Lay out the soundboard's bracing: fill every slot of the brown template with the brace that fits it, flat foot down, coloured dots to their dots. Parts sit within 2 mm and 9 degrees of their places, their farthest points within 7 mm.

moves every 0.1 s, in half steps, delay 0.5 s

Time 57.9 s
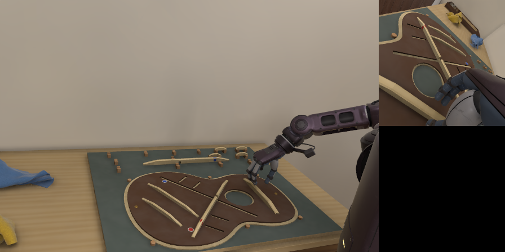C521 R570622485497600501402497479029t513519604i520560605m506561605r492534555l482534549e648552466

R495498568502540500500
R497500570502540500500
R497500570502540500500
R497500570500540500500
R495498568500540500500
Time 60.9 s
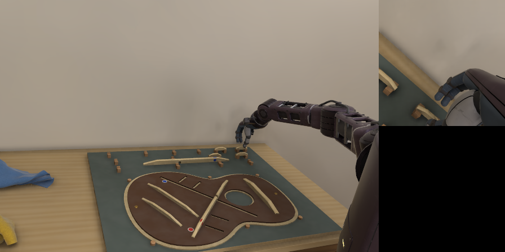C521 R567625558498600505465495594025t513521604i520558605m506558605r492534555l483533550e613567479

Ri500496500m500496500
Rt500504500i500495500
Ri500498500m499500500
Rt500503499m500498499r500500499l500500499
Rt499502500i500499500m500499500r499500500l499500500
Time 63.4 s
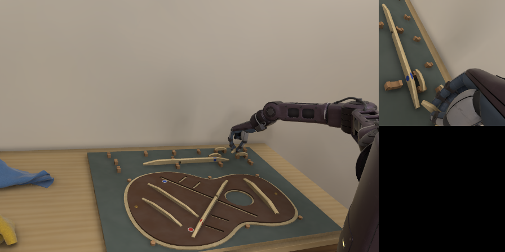C521 R557621535495600503416495555003t513531604i520547605m506547605r492535552l482533547e625562477

R480500434498460500500
R480500434498460500500
R480498432500460500500
R481498430500460500500
R483498430500460500500
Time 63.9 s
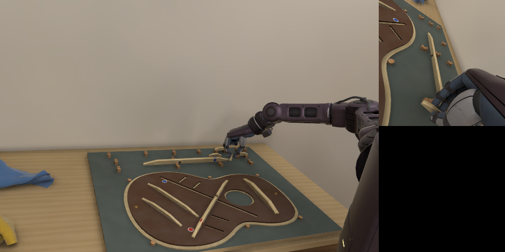C521 R552621520495600502403494523003t513531604i520547605m506547605r492535552l482533547e628561476

R483500430498460500500
R485500428498460500500
R485500426500458500500
R485498426500460500500
R483498424500460500500
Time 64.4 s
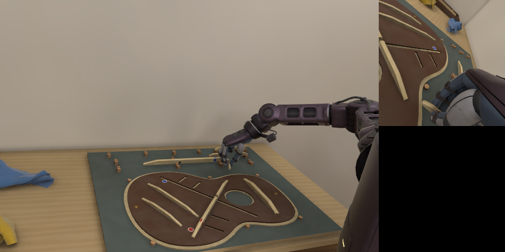C521 R547621503494600500401495488003t513531604i520547605m506547605r492535552l482533547e628561476

R483498422500460500500
R485500422500460500500
R486500420500460500500
R486498418498460500500t501502499e475508506
R488498418500460500500e469510505
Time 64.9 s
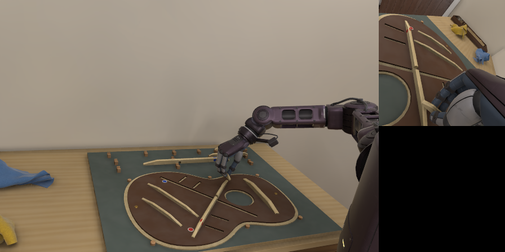C521 R544621485495600498411495455003t513531604i520547605m506547605r492535552l482533547e626562477

R488500416500460500500e465514505
R488508414500460500500e461516504
R488512416500462500500
R491516427500468500500
R493520443498474498500
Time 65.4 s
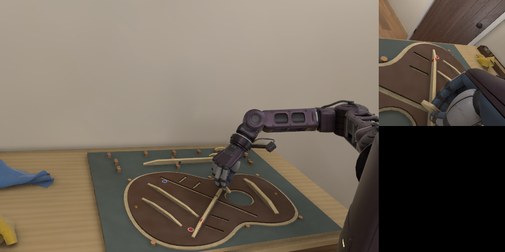C521 R540621465496600496432494427004t513531604i520547605m506547605r492535552l482533547e620565478

R496522461500482500500
R498520480500492500500
R499512490500496500500
R500506496
hold
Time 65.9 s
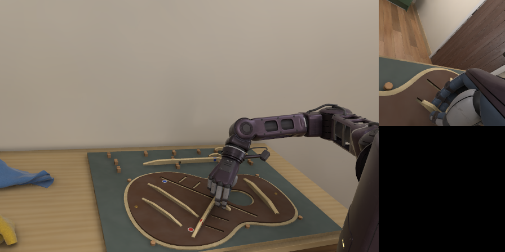C521 R537624446497600496458495409004t513531604i520547605m506547605r492535552l482533547e611569479

hold
hold
R498500500500498500500
R498502502498496498500
R496504502498496496500
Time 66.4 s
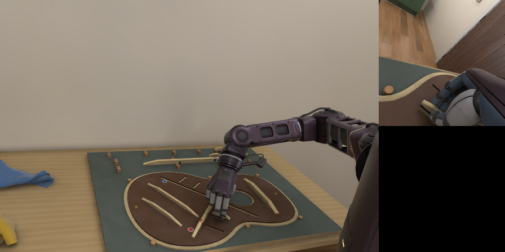C521 R537627442498600495464495407004t513531604i520547605m506547605r492535552l482533547e607572478

R498504502498496496500
R498504502
R500504500500498500500
R500504498
R500506498
hold
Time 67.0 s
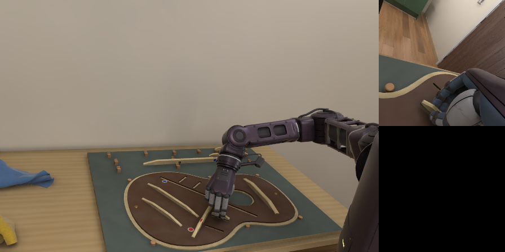C521 R537628443499600494466494406004t513531604i520547605m506547605r492535552l482533547e606573478

hold
R500502498502500500500t500501500
R500500496504500498500i500499500m500499500
Rt500499500i500501500m500501500
R500496498t500496500i500503500m500503500
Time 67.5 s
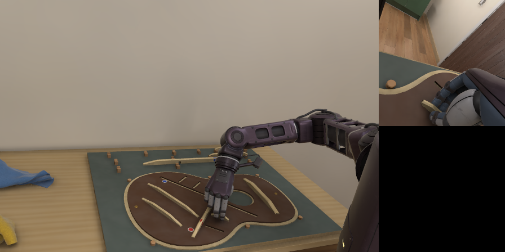C521 R537629443500600494468494406003t514531604i520547605m506547605r492535552l482533547e605573478

R500488500500502500500t500494500i500506500m500506500
R500480504500504500500t500488500i500512500m500513500r500500501l500500501
R502470518500512500500t500491500m500511500r500500502
R505462535500524500500t500494501r500499502l500499502
R506466547500534502500r500500501l500500501
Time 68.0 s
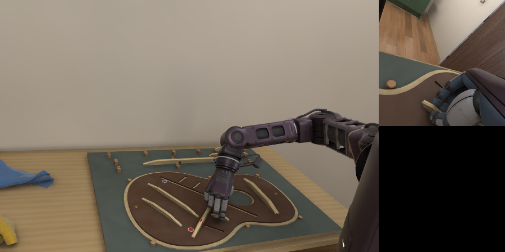C521 R537629443501600496468496406005t513530604i520548605m506547605r492535552l482533547e605573478

R507476555500538502500r500500501l500500501
R506486559500540500500r500500501
R504492559500540500500
R504498559500540500500l501500501
R506498559502540500500
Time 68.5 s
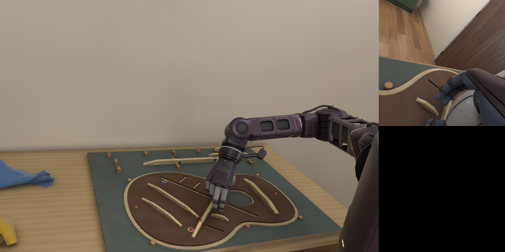C521 R537623448500600495457496410029t513519604i520560605m506560605r492534554l482533549e608570479

R506498559502542500500
R506500561500542500500
R504500561500540500500
R504500561502540500500
R504498559502540502500
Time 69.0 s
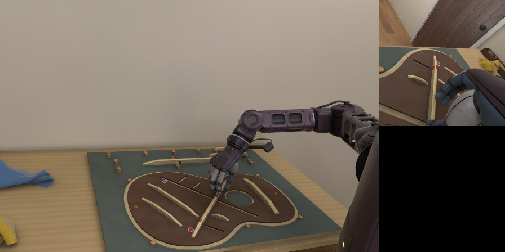C521 R538620463498600495429495430030t513518605i520560605m506561605r492534555l482533550e618566478

R506498559502542502500
R506498559500540500500
R506500559500540500500
R505500557502540500500
R504500559502542500500
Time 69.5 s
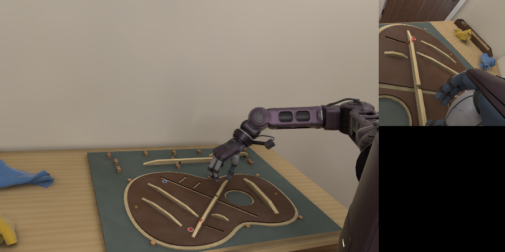C521 R540620479497600497409496459029t513518605i520560605m506561605r492534555l482533550e624563477

R506498559502542500500
R506498559500542500500
R504498559500540500500
R504498559502540500500
R504498559502540500500
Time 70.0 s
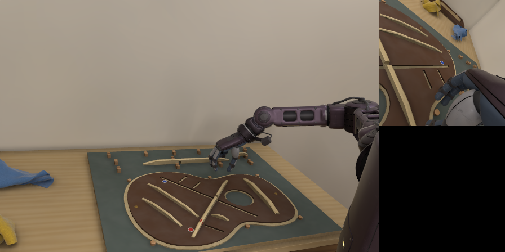C521 R541620494495600499400495493029t513518605i520560605m506561605r492534555l482533550e626561476

R504498559502540500500
R504500559502542500500
R504500559502542500500
R506500559500542500500
R504498559500540500500
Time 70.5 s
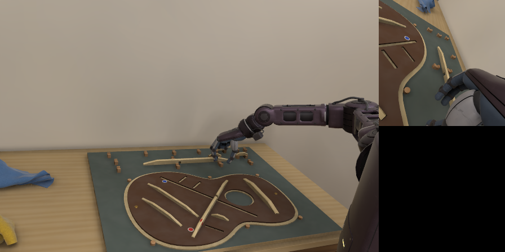C521 R543620510495600500404495529029t513518605i520560605m506561605r492534555l482533550e626562476

R506498559502540500500
R504498559502540500500e467506507
R504498559502540500500
R504500559502540498500
R505504557502540498500
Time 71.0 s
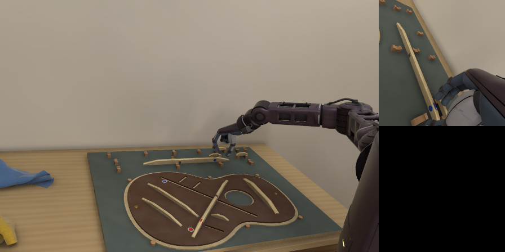C521 R544620524495600502418495557029t513518605i520560605m506561605r492534555l482533550e622564477

R505506555502538500500
R504508545502532500500
R503510530500524500500
R500510516500514500500
R501508508502508500500
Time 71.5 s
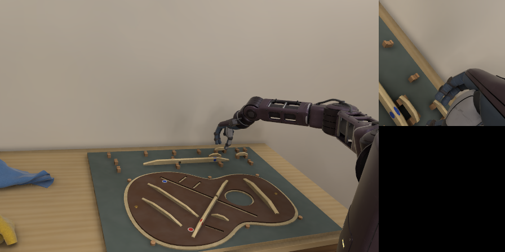C521 R546621541497600504446495584029t513518605i520560605m506561605r492534555l482533550e614566479

R502506502502504498500
hold
hold
R500498498
hold
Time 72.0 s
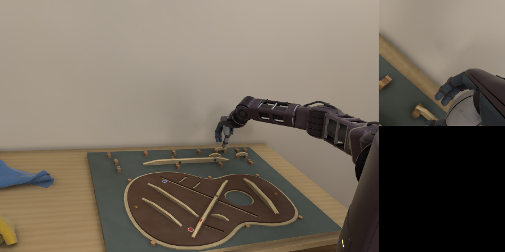C521 R546623550497600504465495593029t513518605i520560605m506561605r492534555l482533550e604569479

hold
R499508494t500506500i500496500m500495500
R499518492
R499520494t499506500i500495500m500495500
R500514496t499505500i500495500m500495500
Rt500505500i500495500m500495500
Rt500505500i500495500m500495500
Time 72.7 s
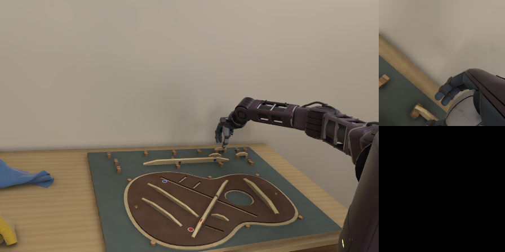C521 R546624551498600505466495594029t513518605i520560605m506561605r492534555l482533550e603570479

Rt500505500i500495500m500495500
Ri500495500m500495500
Rt500504499i500498500m500498500l500500499
Rt500502500l500499500
Rt500504498i499499499m499499499r500500499l500500499
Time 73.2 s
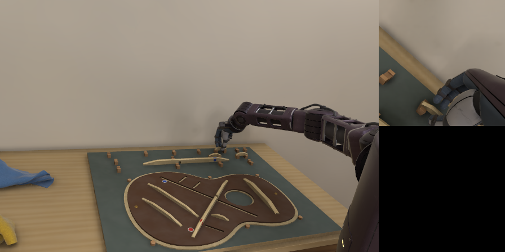C521 R546628550498600505466495594014t512527605i520553605m506553605r492534555l482533550e602571479

Rt500504499r500500498l500500499
R500492498i500498500m500497499l500500498
R500486496i500498500r500500498l500500498
R499482492500498500500
R495480485500496500500m500498499
